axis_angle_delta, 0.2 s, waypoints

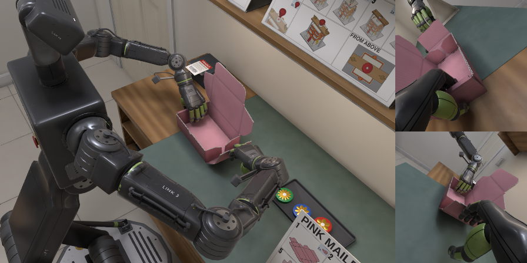R 450 -219 889, 4 30 -95, 13 94 30, 60, tips 15 10 124, 21 84 125, 4 87 125, -12 85 122, -28 87 109. L 468 120 816, 1 -5 -100, 1 100 -5, 5, tips 15 -35 125, 21 -55 124, 4 -55 124, -13 -60 121, -28 -63 109. Base. Camera -70 -857 1893, 35 60 -72, 86 -51 -1

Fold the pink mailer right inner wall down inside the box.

right position: 0.9 3.8 0.5; rotation: 0.94 -0.12 0.31 14.7; gripper: 6.0; thumb: 0.0 -0.1 0.0; middle: 0.0 -0.2 0.0; ring: 0.0 -0.1 0.0; little: 0.0 0.0 0.0
left position: 0.0 0.0 -0.5; rotation: 0.63 0.44 -0.64 0.8; gripper: 0.1; thumb: 0.0 -1.0 -0.3; index: 0.0 0.3 -0.1; middle: 0.0 0.3 -0.2; ring: 0.1 0.0 -0.1; little: 0.1 0.1 0.0
base: 0.0 0.0 0.0
